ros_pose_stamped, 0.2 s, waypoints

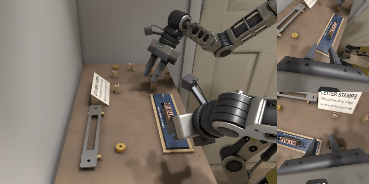R 520 -40 76, 40 31 -86, 61 -79 0, 40. L 422 245 87, 33 -64 -69, -89 -46 0, 40. Base. Camera 473 725 468, 10 -85 -51, -99 -13 2
right_pose: {position: {x: 0.5196, y: -0.0397, z: 0.0760}, orientation: {x: -0.915, y: -0.309, z: -0.247, w: 0.085}}
right_gripper: {position: 0.0403}
left_pose: {position: {x: 0.4224, y: 0.2454, z: 0.0869}, orientation: {x: 0.786, y: -0.479, z: 0.333, w: 0.203}}
left_gripper: {position: 0.0403}
base: {forward: 0.0000, left: 0.0000, turn_left: 0.000}

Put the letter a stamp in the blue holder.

right_pose: {position: {x: 0.5350, y: -0.0675, z: 0.0743}, orientation: {x: -0.961, y: -0.165, z: -0.220, w: 0.039}}
left_pose: {position: {x: 0.4377, y: 0.2251, z: 0.0857}, orientation: {x: 0.811, y: -0.439, z: 0.339, w: 0.184}}
base: {forward: 0.0002, left: 0.0000, turn_left: 0.000}
